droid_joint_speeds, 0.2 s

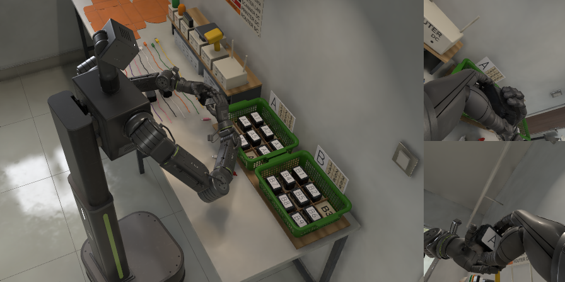R joints 31 35 -56 89 9 54 65, 461 -10 1061, 0 100 0, 26 0 96, 42, tips 14 12 105, 18 66 106, 3 66 105, -11 66 102, -23 65 92. L joints 15 35 -32 122 56 -30 89, 469 11 1068, 1 -100 1, -97 0 26, 81, tips 11 8 104, 18 -86 105, 3 -85 105, -10 -84 102, -23 -78 91. Torso joints 781. Base. Camera -399 -1187 2370, 41 55 -73, 81 -59 1

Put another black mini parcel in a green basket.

[-0.02, 0.10, 0.02, 0.03, 0.03, 0.05, 0.04, 0.67, 0.001, 0.007, -0.003, -0.001, -0.007, -0.002, 0.000, -0.007, -0.003, 0.000, 0.000, 0.000, 0.000, 0.000, 0.000, -0.01, 0.20, 0.02, 0.00, 0.23, 0.14, -0.14, 0.00, 0.003, 0.028, -0.011, 0.001, -0.031, -0.014, 0.000, -0.028, -0.010, 0.001, -0.031, -0.010, 0.001, -0.042, -0.025, 0.000, 0.000, 0.000, 0.00]
